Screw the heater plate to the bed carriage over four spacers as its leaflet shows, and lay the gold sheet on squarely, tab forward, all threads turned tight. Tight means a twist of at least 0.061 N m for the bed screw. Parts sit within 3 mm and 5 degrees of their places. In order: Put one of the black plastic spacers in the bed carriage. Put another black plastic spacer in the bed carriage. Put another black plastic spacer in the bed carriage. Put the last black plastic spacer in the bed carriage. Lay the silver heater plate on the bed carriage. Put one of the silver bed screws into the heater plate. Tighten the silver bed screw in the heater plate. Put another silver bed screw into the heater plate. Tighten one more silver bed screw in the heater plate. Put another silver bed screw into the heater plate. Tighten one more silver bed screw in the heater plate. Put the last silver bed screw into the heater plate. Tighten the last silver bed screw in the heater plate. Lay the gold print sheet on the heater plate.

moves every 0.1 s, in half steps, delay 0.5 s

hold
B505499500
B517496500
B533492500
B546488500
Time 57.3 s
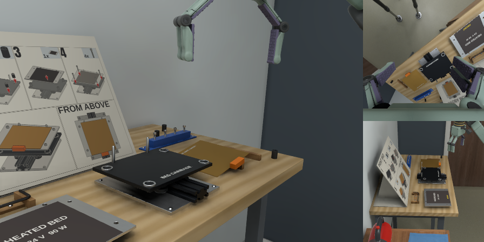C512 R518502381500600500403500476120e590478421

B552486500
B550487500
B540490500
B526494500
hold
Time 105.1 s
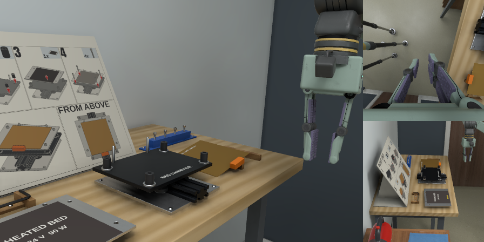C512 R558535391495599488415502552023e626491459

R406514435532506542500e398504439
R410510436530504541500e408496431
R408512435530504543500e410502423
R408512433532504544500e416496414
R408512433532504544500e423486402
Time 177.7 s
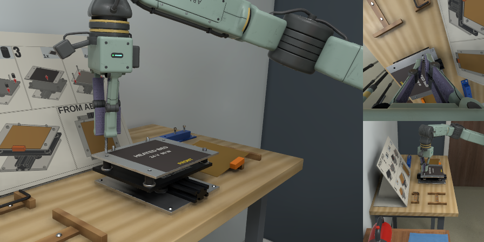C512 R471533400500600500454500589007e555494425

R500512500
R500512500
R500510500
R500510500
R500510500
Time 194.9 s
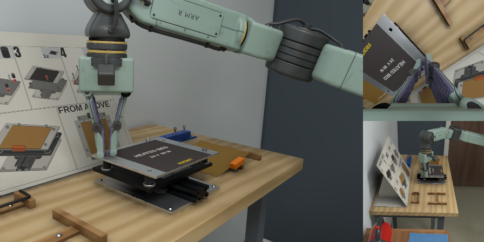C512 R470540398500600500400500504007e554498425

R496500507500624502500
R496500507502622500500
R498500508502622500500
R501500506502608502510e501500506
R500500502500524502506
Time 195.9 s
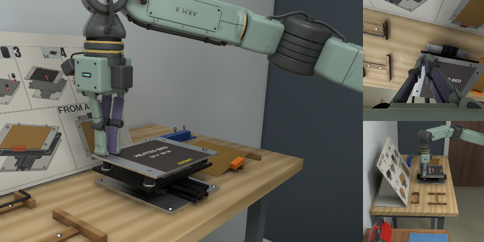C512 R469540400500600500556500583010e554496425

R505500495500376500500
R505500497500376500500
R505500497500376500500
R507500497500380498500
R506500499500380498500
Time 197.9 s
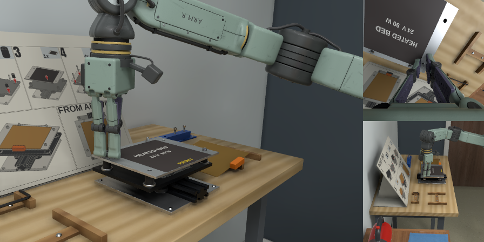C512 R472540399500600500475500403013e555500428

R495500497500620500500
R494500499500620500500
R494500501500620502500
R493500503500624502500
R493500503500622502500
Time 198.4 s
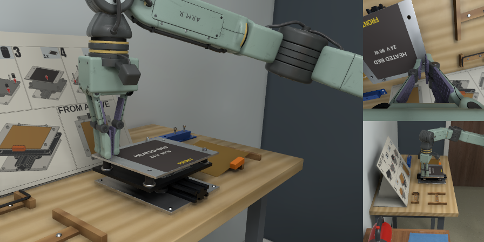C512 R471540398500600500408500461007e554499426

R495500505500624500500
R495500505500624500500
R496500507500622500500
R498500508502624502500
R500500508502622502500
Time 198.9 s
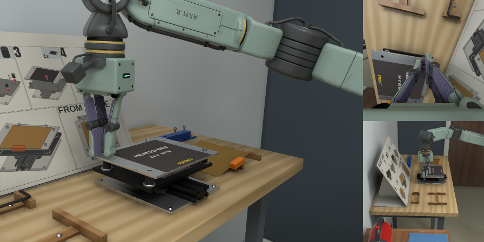C512 R469540399500600500424500565007e554497424

R501500506500604500510
R498500502500520500506
R497500497502432500500
R499500494502388500500
R499500494500376500500
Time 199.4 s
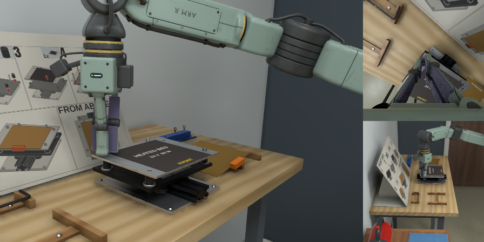C512 R469540400500600500527500596007e555495424

R501500494500376500500
R501500494500376500500
R503500495500378500500
R505500495500378498500
R507500497502380500500
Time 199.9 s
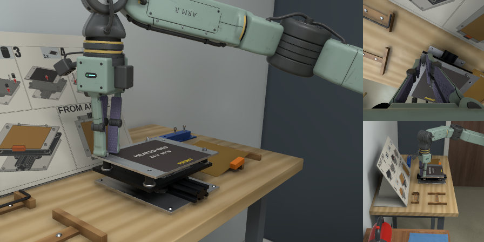C512 R469540400500600500502500600013e554496424

R507500497500380500500
R506500499500378500500
R506500501500378500500
R505500503500376500500
R505500503500380498500
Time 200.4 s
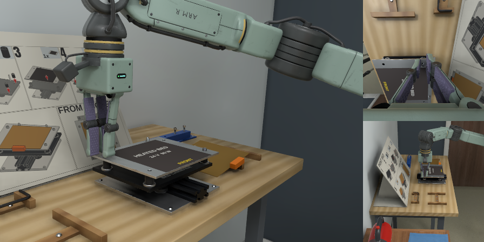C512 R469540398500600500410500544013e554498425

R505502505502376498500
R503500505500392500487
R502500500500478500500
R498500498500568500500
R497500495500614500500
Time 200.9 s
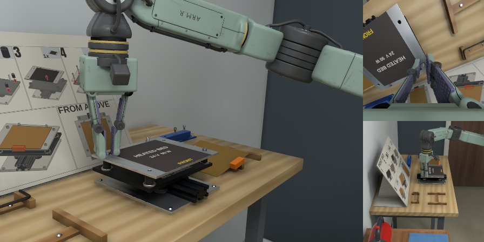C512 R471540399500600499421499439013e555499427

R495500497500622500500
R493500496500624500500
R492500498500624500500
R494500501500622502500
R493500503500622502500
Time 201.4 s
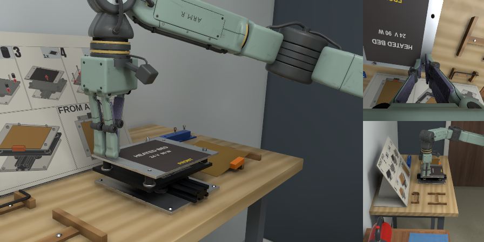C512 R471540399500600500435500424007e555499427

R493500503500624502500
R493500505500622500500
R495500505500620500500
R496500507502624500500
R498500508502622500500
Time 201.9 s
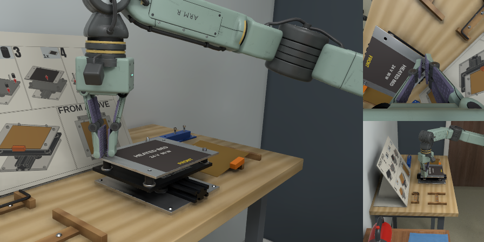C512 R470540398500600500403500526007e554498425

R498500508502622500500
R501500506500624500500e503500505
R501500506500606500510
R500500502500524500506
R498500498502434500500
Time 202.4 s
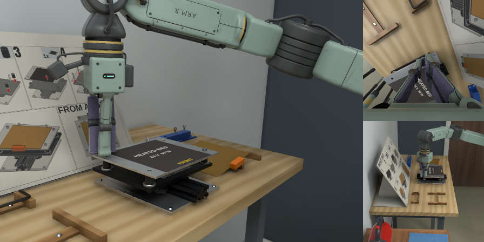C512 R469540399500600500481501598007e554496424

R500500492500386500500
R500500492500376500500
R501500494500376500500
R502500492500378500500
R503500495500378500500
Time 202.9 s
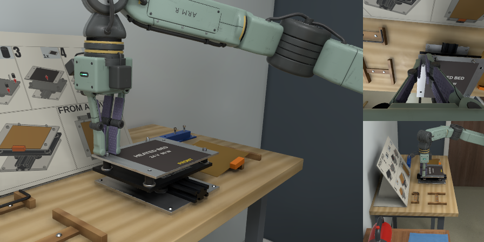C512 R469540401500600500544500590013e554496424

R505502495500378500500
R507500497500380500500
R507500497500378500500
R506500499500378500500
R506500501502380500500
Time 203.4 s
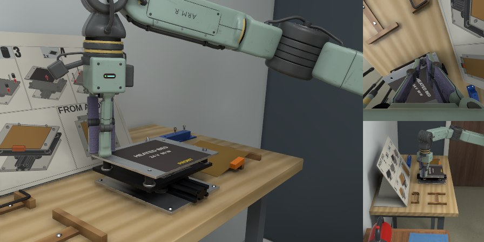C512 R469540399500600500438500579013e554498424

R505500503502376500500
R505500503500378498500
R505500505500378498500
R503500505500386500500
R501500504500428500500
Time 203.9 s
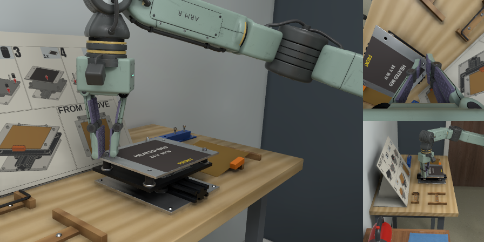C512 R471540398500600500402500479013e554499427

R500500502500474500500
R500500500
R500500500500500500500
hold
hold
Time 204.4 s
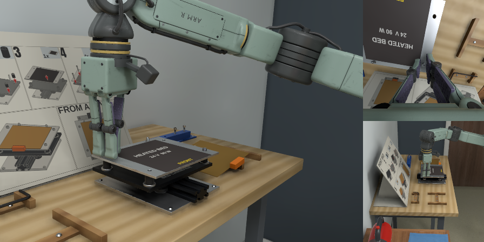C512 R472540399500600500470500404013e555500428

R498500498500550500487
R497502495500600500500
R497502495500620500500
R495502495500620500500
R495502497500624500500
R495502497500622500500
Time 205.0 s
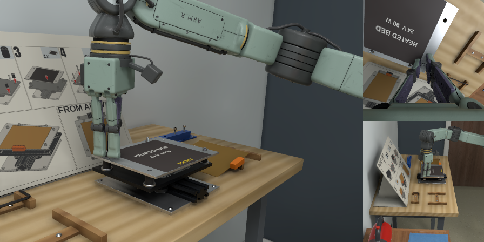C512 R472540399500600500472500404013e555500428

R494502499500622502500
R494500501500620502500
R493500503500620502500
R493500503500622500500
R495500505500624502500
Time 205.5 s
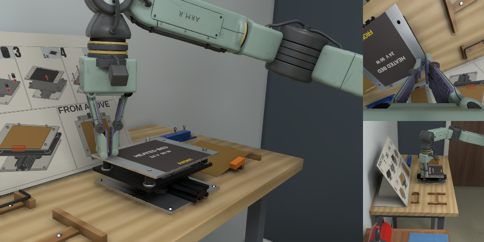C512 R470540398500600500402500482007e554498426

R495500505500622502500
R496500507500624502500
R496500507500624500500
R498500508500624500500
R501500506502608500510
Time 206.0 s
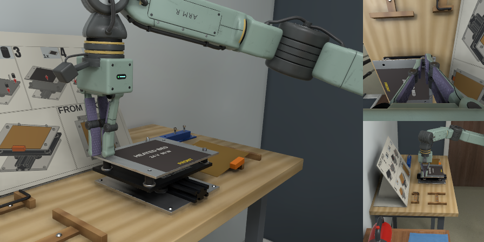C512 R469540399501600500440501580007e554497424

R498500502502522502506
R497500497500434500500
R499502496500386500500
R499502494500378500500
R502500492500378500500
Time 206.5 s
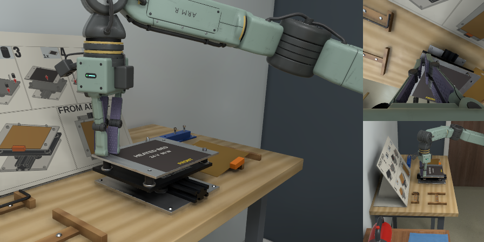C512 R469540400501600499545500589007e554495424

R502498492500376500500
R503500495500378500500
R505500495500376500500
R507500497500378500500
R506500499500378500500
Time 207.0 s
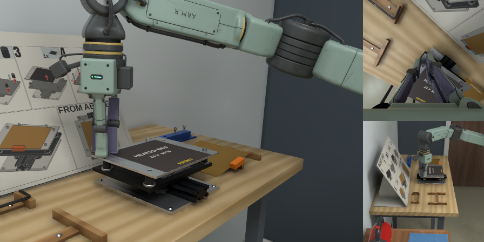C512 R469540399500600499479501598013e554497424

R506500501500380500500
R506500501500380500500
R508500502500378500500
R505500503500378500500
R505500505502378500500
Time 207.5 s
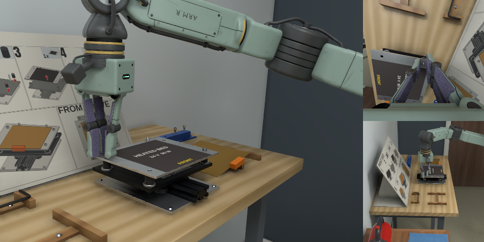C512 R470540398500600500403500523013e554498425

R503500505502396500487
R502500500500476500500
R498502498500566500500
R495502495500612500500
R495500497498624500500
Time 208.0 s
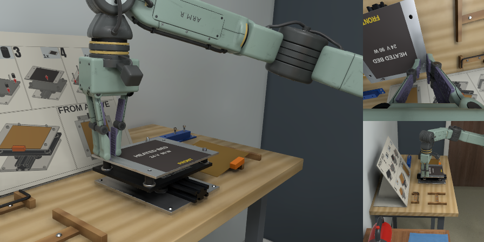C512 R471540399500600499437500423013e555500428

R493500496498624500500
R492500498500624500500
R492500500500624500500
R493500503500622502500
R493500503502624502500e500502498
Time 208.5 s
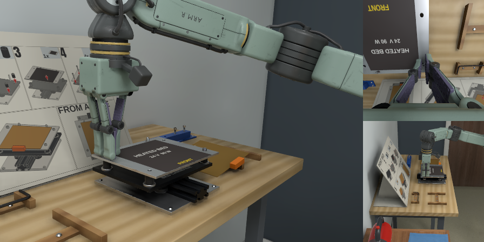C512 R471540398500600500420500440007e555499427

R495500505502622500500
R495500505500622500500
R496500507500620500500
R498500508500620502500
R498500508500624500500
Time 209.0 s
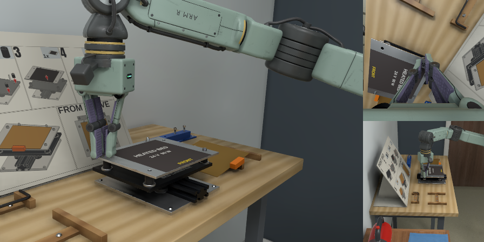C512 R469540398500600500417500556007e554498425

R501500506500622500500
R501500506502606500510
R500500502502524500506
R498500498502434500500
R497500495500386500500
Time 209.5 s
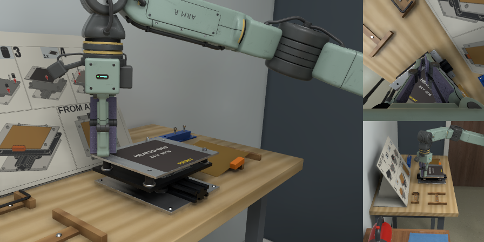C512 R469540400500600499504501600007e554497424

R499500494500378500500
R501500494500376500500
R503502495500378500500
R503502495500376500500
R505500495500376500500
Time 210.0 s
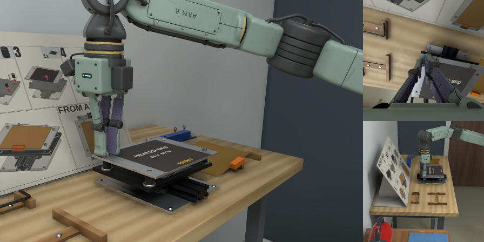C512 R469540400500600500524500597007e554497424

R505500495500376500500
R507500497500380500500
R506500499500376500500
R506500501502378500500
R505500503502378500500
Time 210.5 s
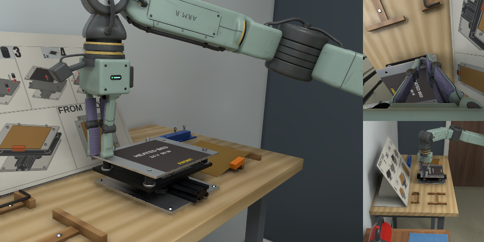C512 R469540399500600500422500563013e554498425

R505500503500380498500
R505500503500376498500
R503500505500388500500
R501500504500428500500
R502500502500472500500
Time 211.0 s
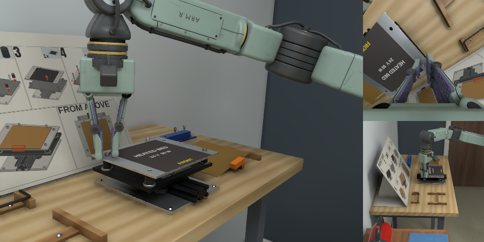C512 R471540398499600500409500458013e555500427

R500500500
hold
R500500500500508500487
R498500498500550500500
R497500495500596500500
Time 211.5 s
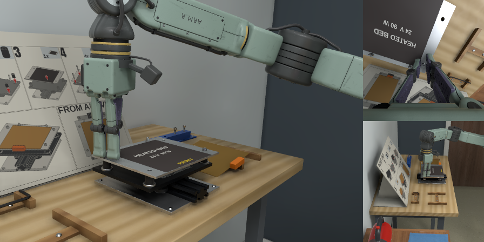C512 R472540399500600500474500403013e555501428

R495500495500616500500
R495498497500622500500
R495498497500622500500
R494498499500622500500
R492498500500624502500
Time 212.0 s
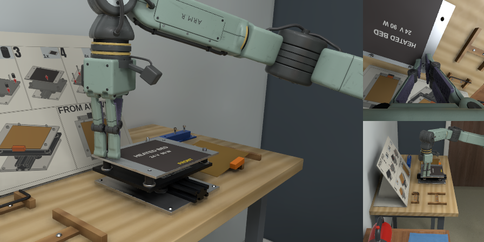C512 R472540399500600500453500412008e555500428

R494498501500622502500
R493498503500620502500
R493498505500620500500
R495498505502620500500
R497500505502620500500
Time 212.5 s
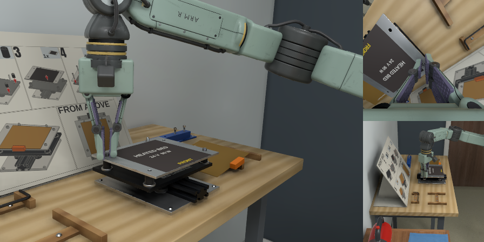C512 R470540398501600500400501505007e554499425

R498500508500624502500
R498500508500624500500
R501500506500622500500
R501500506502606500510
R500500502502526500506
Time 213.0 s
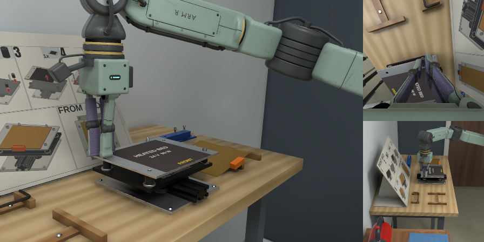C512 R469540399500600500459500591007e554497424

R498500498500438500500
R499500494500394500500
R499500494500384500500
R502500492500384500500
R501500494500386500500
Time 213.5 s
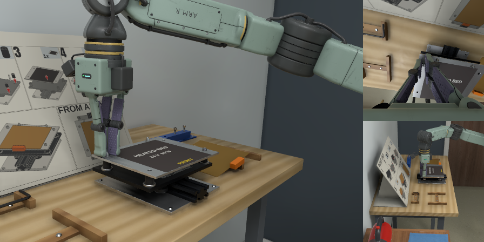C512 R469540401500600500556500583010e555495424

R503500495502386500500
R503500495502384500500
R505500495500384498500
R506500499500386498500
R506500499500384500500
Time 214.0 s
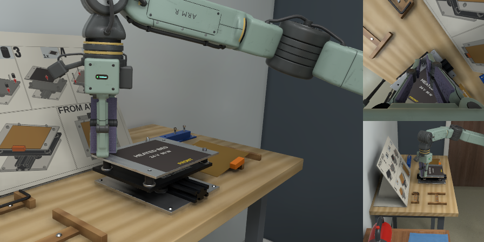C512 R469540399500600499465501594013e554497424

R506500499500386500500
R506500501500386500500
R505500503500400500487
R502500502500480500500
R497500497500564500500
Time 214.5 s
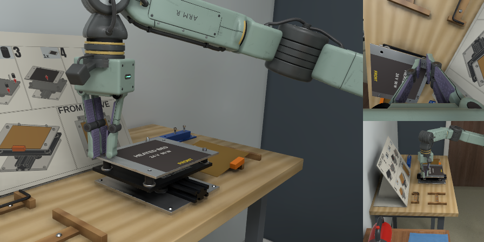C512 R470540398500600500401500515013e554498426

R495500497500590498500
R496500499500578500500
R496500499500566500500
R496500499500562500500
R496500499500560500500
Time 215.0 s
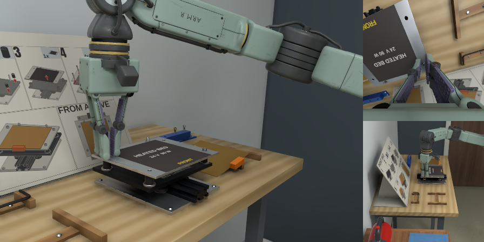C512 R471540398500600500406500465008e555499427

R496500501500562502500
R496500501500562502500
R496500501500560500500
R496500501500560500500
R496500501500562502500
